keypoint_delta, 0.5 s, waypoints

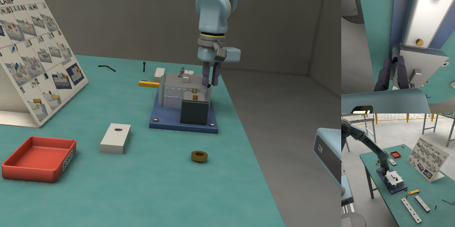R 114 226 981, 0 100 0, -94 0 -35, 16. Base. Camera 317, 3 31 95, 100 -8 0

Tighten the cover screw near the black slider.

R507500494467500525531501479 B500500500
